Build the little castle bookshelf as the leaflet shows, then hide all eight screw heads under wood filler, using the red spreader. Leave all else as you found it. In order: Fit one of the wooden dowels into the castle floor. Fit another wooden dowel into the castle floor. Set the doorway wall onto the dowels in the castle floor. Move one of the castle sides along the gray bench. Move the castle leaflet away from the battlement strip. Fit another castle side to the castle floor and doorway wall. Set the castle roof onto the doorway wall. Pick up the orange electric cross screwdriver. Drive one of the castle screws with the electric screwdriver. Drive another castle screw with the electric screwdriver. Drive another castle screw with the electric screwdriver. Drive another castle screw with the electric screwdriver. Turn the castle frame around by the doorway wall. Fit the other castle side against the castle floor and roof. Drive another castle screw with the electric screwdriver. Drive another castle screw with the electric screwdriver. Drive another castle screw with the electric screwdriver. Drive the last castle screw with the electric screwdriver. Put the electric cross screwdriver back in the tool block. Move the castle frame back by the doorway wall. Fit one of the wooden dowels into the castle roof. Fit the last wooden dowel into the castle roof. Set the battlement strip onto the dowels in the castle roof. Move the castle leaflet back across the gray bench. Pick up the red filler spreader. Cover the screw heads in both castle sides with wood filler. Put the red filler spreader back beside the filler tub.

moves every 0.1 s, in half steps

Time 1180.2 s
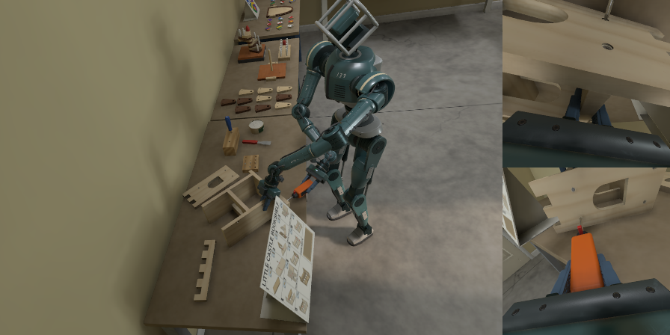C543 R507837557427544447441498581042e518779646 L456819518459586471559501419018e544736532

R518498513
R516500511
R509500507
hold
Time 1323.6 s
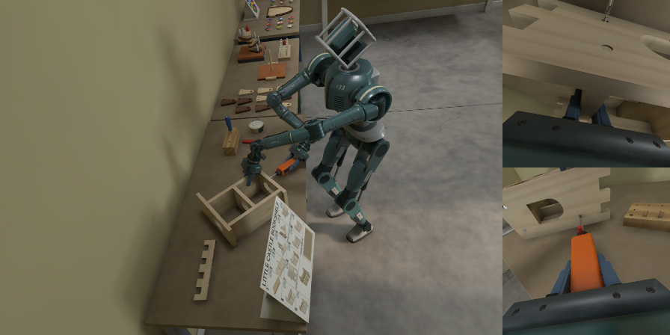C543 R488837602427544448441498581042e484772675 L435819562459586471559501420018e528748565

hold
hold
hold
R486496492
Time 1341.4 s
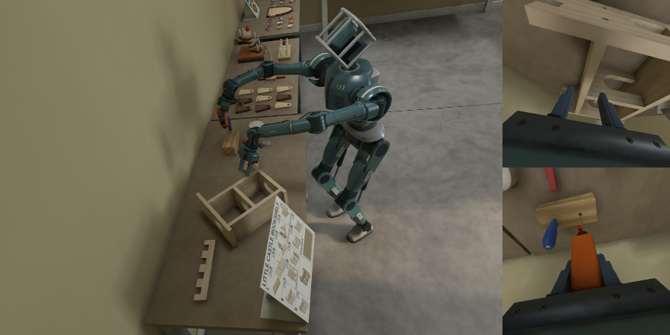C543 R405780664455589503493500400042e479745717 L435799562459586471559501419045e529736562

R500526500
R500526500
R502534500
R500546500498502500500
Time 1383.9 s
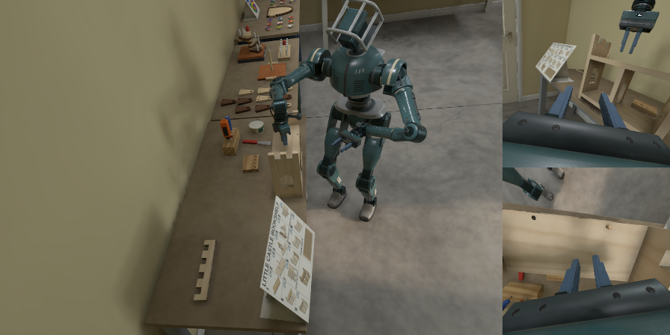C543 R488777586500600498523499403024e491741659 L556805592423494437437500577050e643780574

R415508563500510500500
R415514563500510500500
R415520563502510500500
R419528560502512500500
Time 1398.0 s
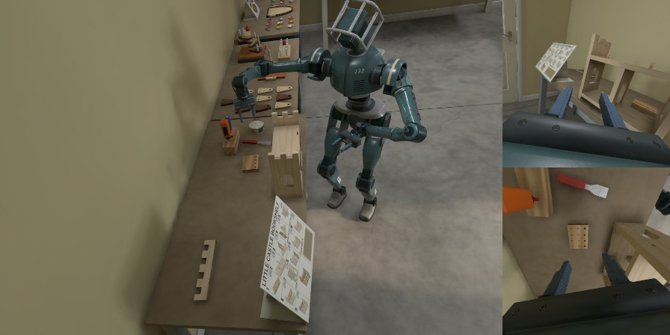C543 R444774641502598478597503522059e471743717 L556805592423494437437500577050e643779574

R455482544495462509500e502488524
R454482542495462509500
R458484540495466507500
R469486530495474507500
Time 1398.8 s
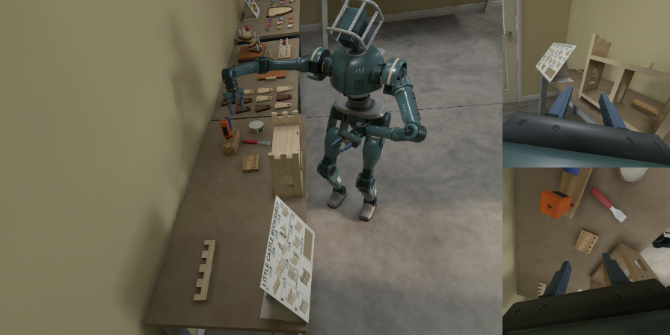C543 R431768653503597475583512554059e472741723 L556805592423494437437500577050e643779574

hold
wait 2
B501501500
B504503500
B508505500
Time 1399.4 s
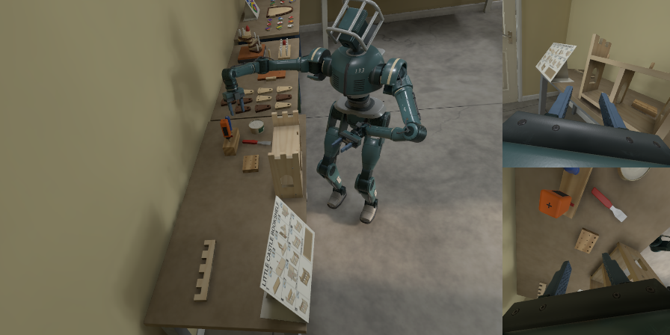C543 R431769652502597475583512554059e472741722 L556805591423494437437500577050e643779573

B513507500
B518510500
B522513500
B526515501
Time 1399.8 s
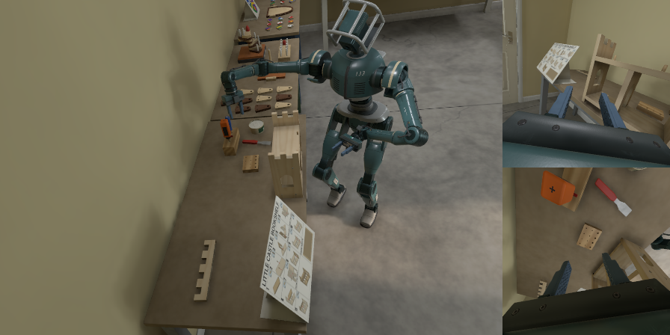C543 R430769643502597475583512554059e471741714 L555805583423494437436500577050e643779565

B531518501
B534520500
B538522500
B541524500
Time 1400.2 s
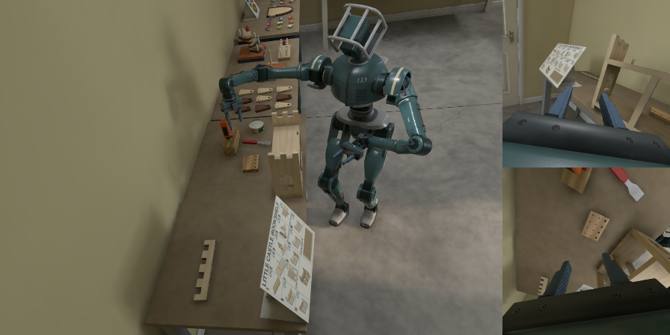C543 R429769627502597475583512554059e469741697 L554805566423494436436500577050e641779549

B545526501
B548528501
B551530501
B554531500
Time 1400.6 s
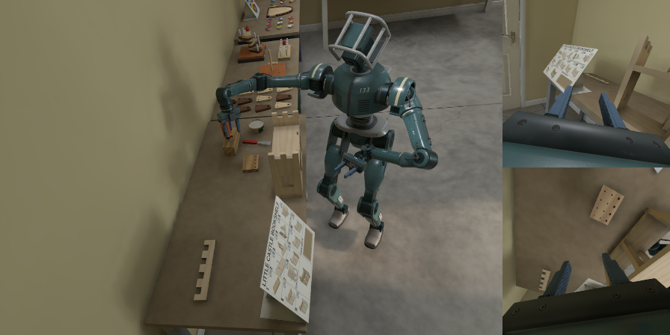C543 R426769603503597475583512554059e467741673 L552805543423494436436500577050e639779525

B557533500
B559534501
B560535501
B562536501
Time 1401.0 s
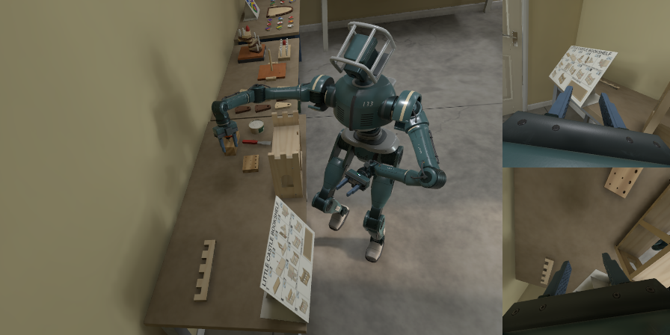C543 R424769573503597475583512554059e464741644 L549805514423494436436500577050e636779496

B563537501
B564538501
B565538501
B565538500
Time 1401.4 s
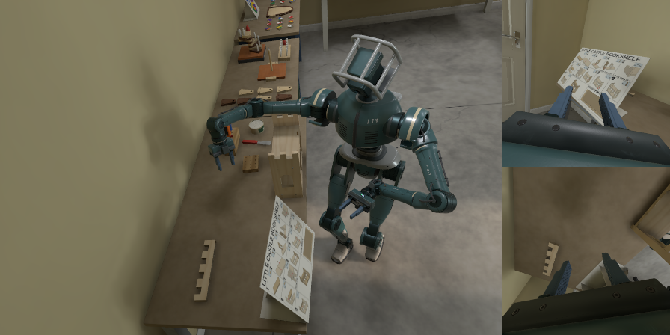C543 R421769541503597475583512555059e461741612 L546805482423494436436500577050e633779465

B565538500
B565538501
B565538501
B564537501
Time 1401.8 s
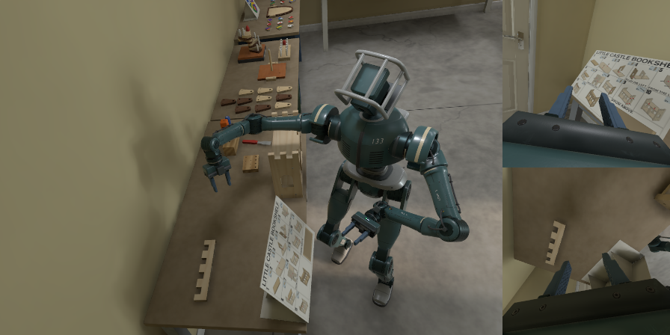C543 R418769508503597475583512555059e457741579 L543805449424494436436500577050e630779432

B562536501
R500500502 B560535501
B559534500
B557533500
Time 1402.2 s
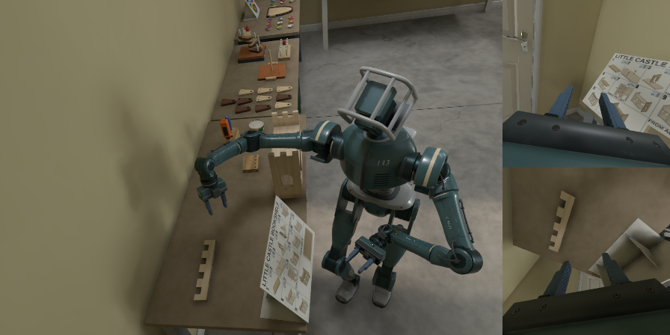C543 R415769478503597475583512555059e454741549 L540805419424494436436500577050e628779402

B555532501
B552531501
B549529501
B546527500
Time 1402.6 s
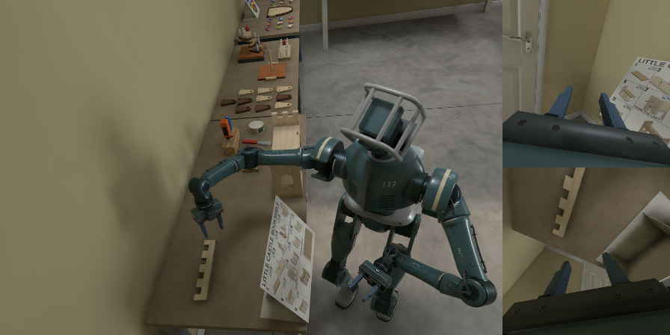C543 R413769451503597475583512555059e452741522 L538805392424494436435500576050e626779376

B543525500
B539523501
B536520501
B532518500
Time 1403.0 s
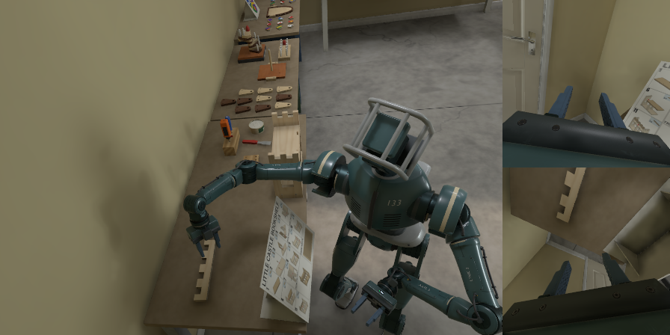C543 R411769431503597475582512555059e450741502 L537805372424494435435500576050e624779356

B528516500
B524514500
B520512501
B515509500
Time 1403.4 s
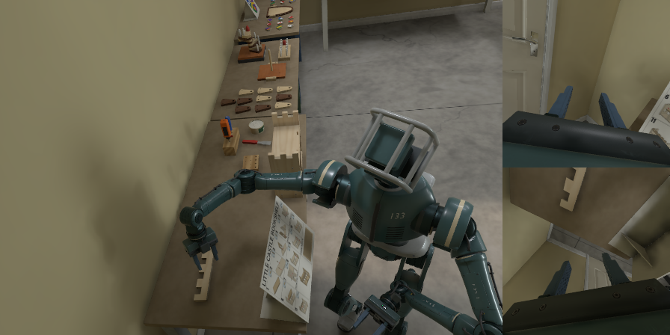C543 R410769419503597475582512555059e449741490 L536805360424494435435500576050e623779344

B510506500
B506503500
hold
hold
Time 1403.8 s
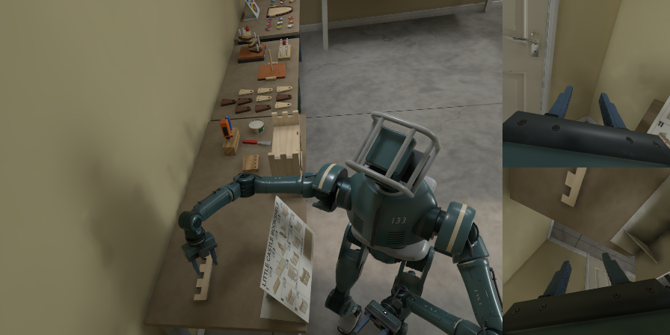C543 R409769415503597475582512555059e449741486 L535805357424494435435500576050e622779340

hold
hold
hold
R495510509502494500500
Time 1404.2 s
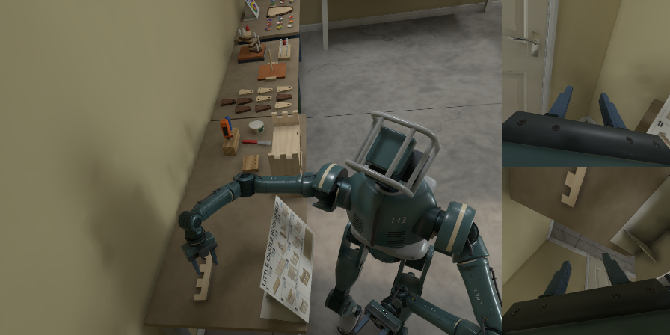C543 R409769415503597475582512555059e449741486 L535805357424494435435500576050e623779341

R489524520502488502500
R478544536505480503500
R470562550507470505500
R463572559509464507500
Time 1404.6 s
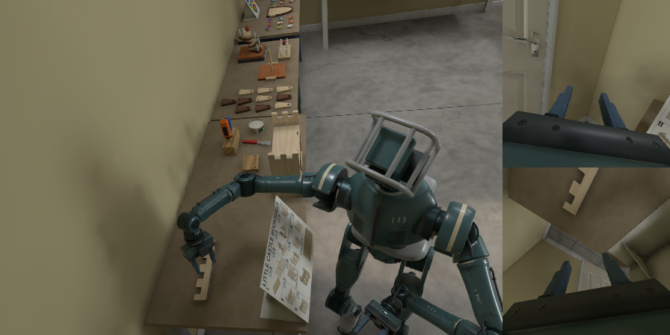C543 R405777422504598479573512567059e449744489 L535805357424494435435500576050e622779341

R462574563509462507500
R462574563507462507500
R462576563507462507500
R462576563509462507500
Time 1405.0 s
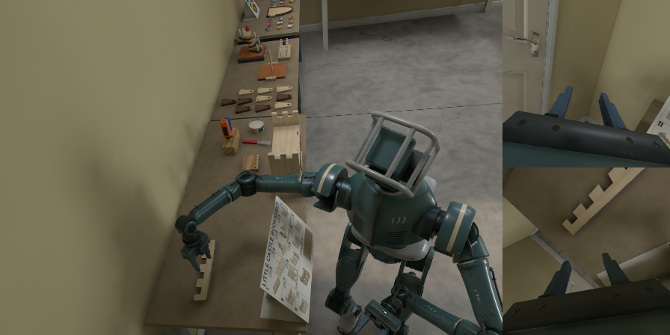C543 R397793436504599486551510586059e450747494 L535805357424494435435500576050e622779341

R462574563509464507500
R462574561509464507500
R462574561509462507500
R463572559509462505500
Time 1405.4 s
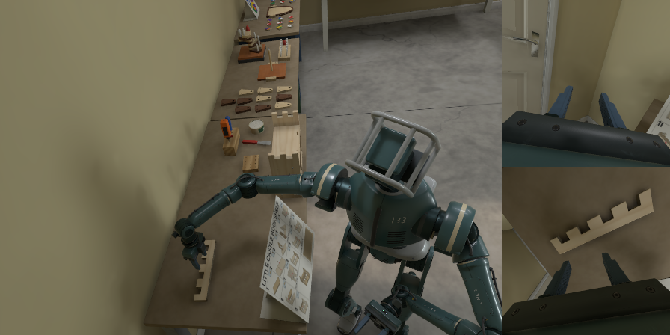C543 R389809449502600494525506597059e450751494 L535805357424494435435500576050e622779341

R465566557507466505500
R474548541505474505500
R484532527505484503500
R492514512502492502500
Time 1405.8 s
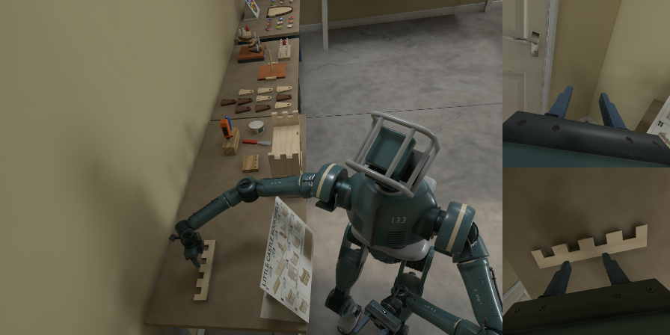C543 R383820459500600498506502600059e450755492 L535805357424494435435500576050e622779341

hold
hold
hold
R500500500
R500504500
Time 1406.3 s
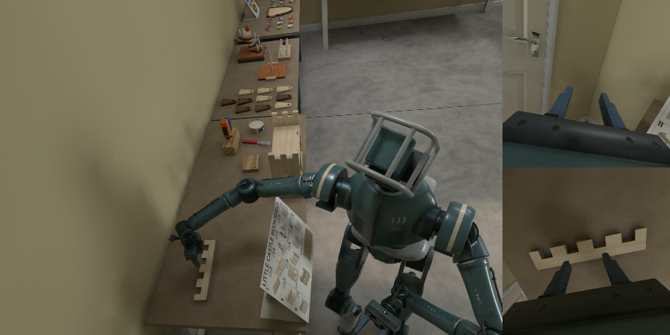C543 R382821459499600499505501600059e450755491 L535805357424494435435500576050e622779341

R498520500e499502492
R494540499e499510480
R491562497500502500500e498524464
R494576499
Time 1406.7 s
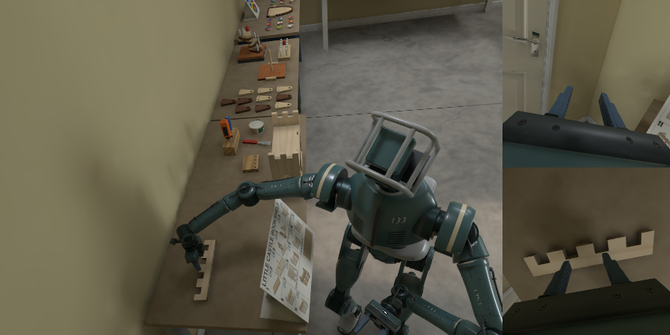C543 R381829459499600499505501600059e449758487 L535805357424494435435500576050e622779341

R496570499
R498554500
R500534500
R500522500
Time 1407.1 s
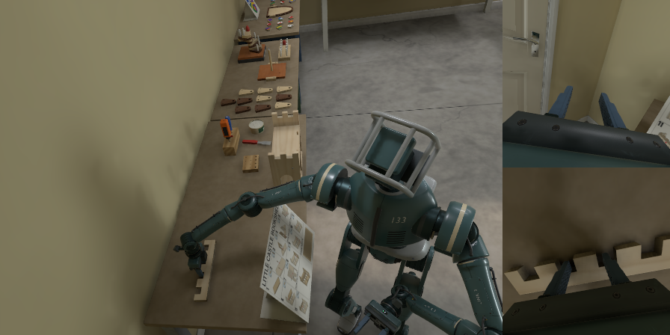C543 R381841459499600499506501600059e450764479 L535805357424494435435500576050e622779341

R498510500
hold
hold
R500500500502500500460
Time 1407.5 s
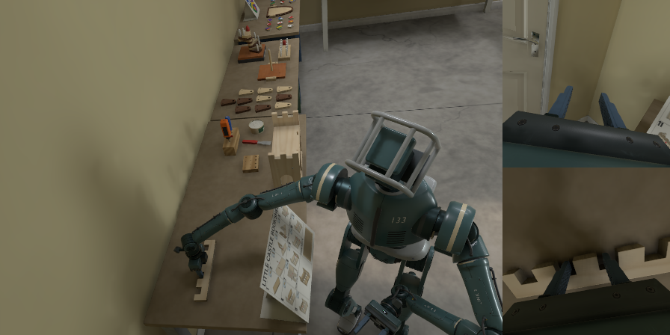C543 R381842459499600499506501600059e450765478 L535805357424494435435500576050e622779341

R500500500502500500460
R500500500500500500460
R500498500500500500460
R500500500500500500490
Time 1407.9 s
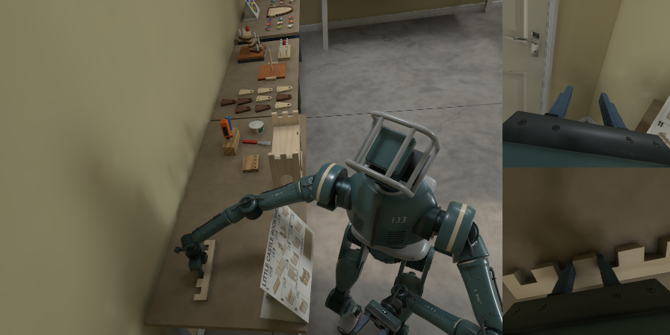C543 R381842459499600500506500600040e450765477 L535805357424494435435500576050e622779341

R500500500500500500490
R500500500500500500490
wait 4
R500488500
R500476500
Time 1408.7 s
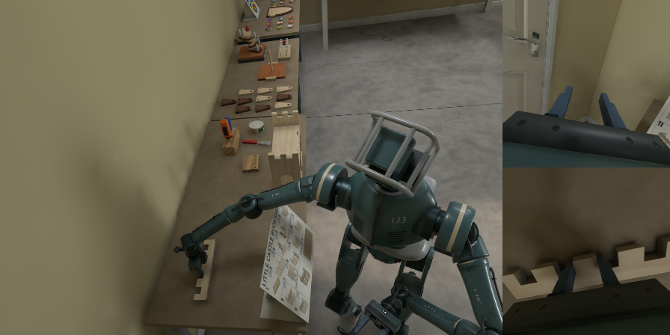C543 R380841459499600500506500600040e450765478 L535805357424494435435500576050e622779341

R500454500
R500436500
R500420500
R502410500
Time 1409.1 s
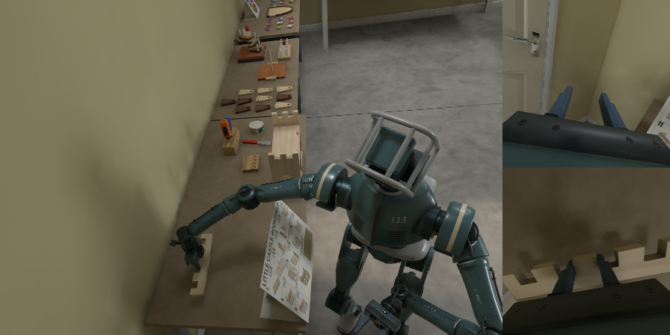C543 R381826459499600500506500600040e449758485 L535805357424494435435500576050e622779341

R502402500
R500400500
R500402500
R500408500e499462508
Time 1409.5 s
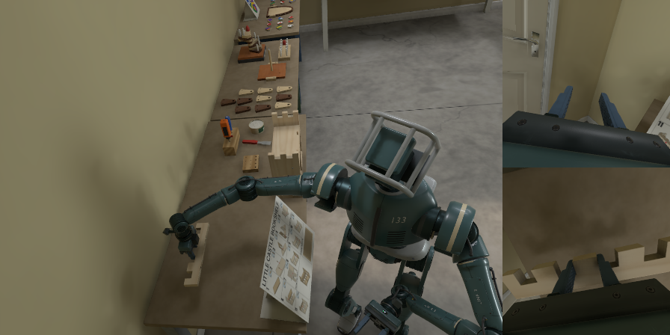C543 R381806459499600499506501600040e449751490 L535805357424494435435500576050e622779341

R502430500
R500454500
R500478500
hold
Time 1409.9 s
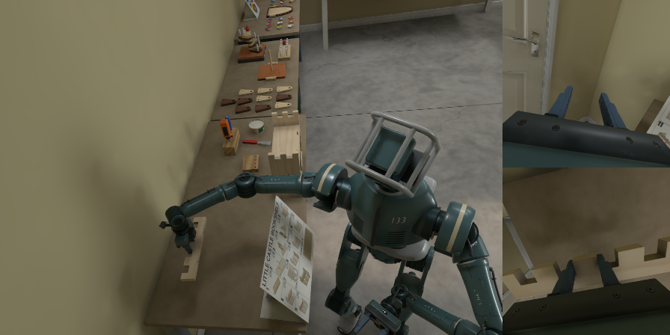C543 R381797459500600499506501600040e449746491 L535805357424494435435500576050e622779341

hold
hold
B498499498
B494496492
B487492482
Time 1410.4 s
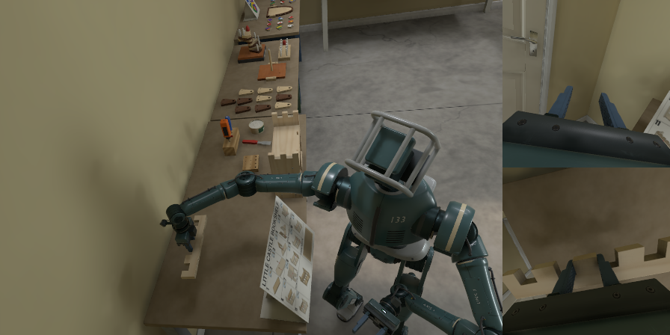C543 R381797463500600500507500600040e449746493 L534805359423494436436500577050e622779341

B480489472
B474485463
B468482455
B462479447
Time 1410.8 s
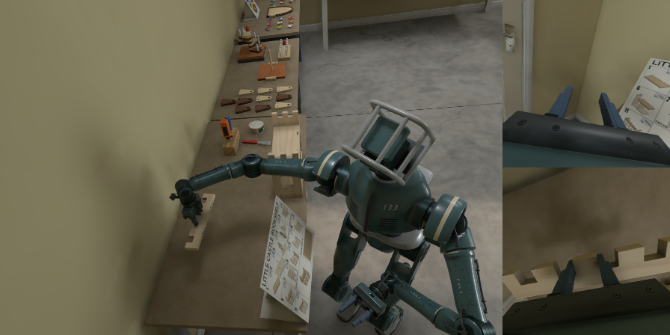C543 R385797500500600500519501598040e456746518 L525805379416494446446500584050e611779350

B456477440
B452474433
B448473428
B445472424
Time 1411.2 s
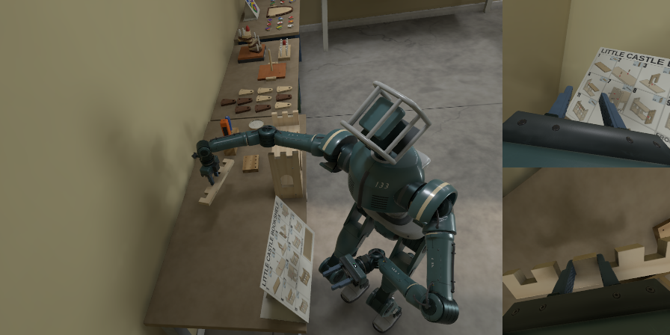C543 R403798562500600499538501592040e474746564 L514805415407494464464500593050e594779368

B442471421
B441470419
B440469417
B441469418
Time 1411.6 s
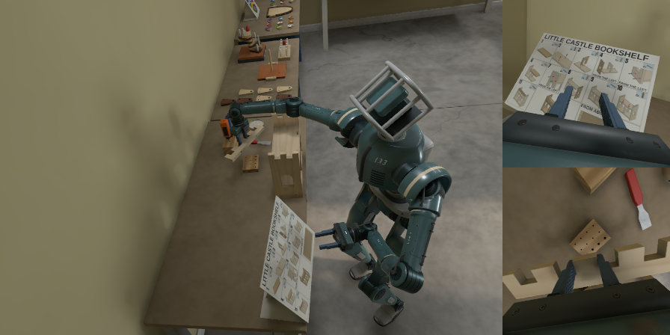C543 R440798631499600499560501580040e509746614 L513805461401494488488500599050e578779395

B442470420
B444472423
B447473427
B450474430
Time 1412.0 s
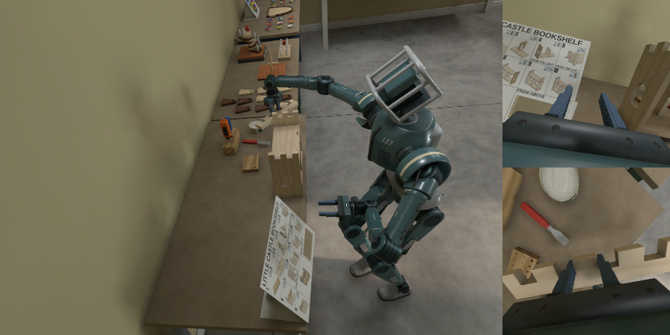C543 R489797684499600500576501565040e553746652 L521805502401494511511500599050e570779424

B454475436
B459478442
B465481450
B471484459
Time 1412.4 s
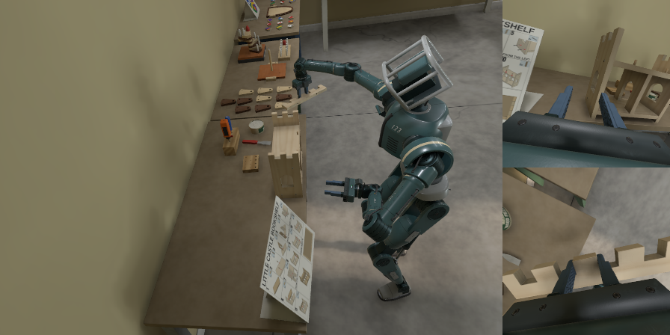C543 R531797715499600500586501551040e592746674 L533805530404494527527500596050e567779446

B477486467
B483490476
B490494485
hold
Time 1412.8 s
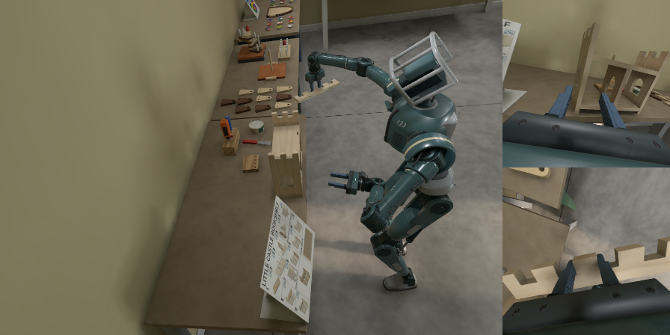C543 R549797725499600500589501545040e610746682 L538805540406494533533500594050e568779456

hold
R498498498 B500500500
R492488491501498504500
R485474482503496508500
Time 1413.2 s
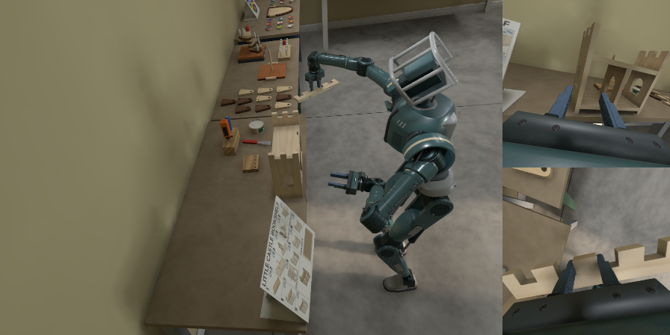C543 R547796723497600500589502546040e611746682 L538805540406494533533500594050e568779456

R470452467506492513500
R455436451509488517500
R447424440510486521500
R445420438510486521500
